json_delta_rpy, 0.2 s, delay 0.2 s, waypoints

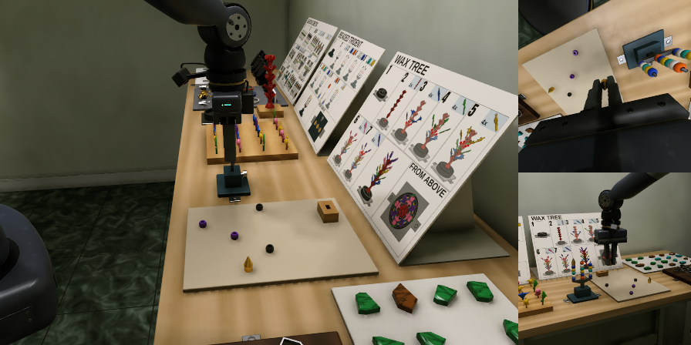R 507 -25 127, 0 -1 -100, 60 80 -1, 13. Base. Camera 102 -608 420, 57 70 -43, 77 -63 -1

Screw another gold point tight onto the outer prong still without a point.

{"arm": {"position": {"x": 31.7, "y": 38.7, "z": 30.0}, "rotation": {"roll": 0.1, "pitch": -0.1, "yaw": 17.5}, "grip": 0.00}, "base": {"forward": -0.1, "left": 0.0, "turn_left": 0.0}}
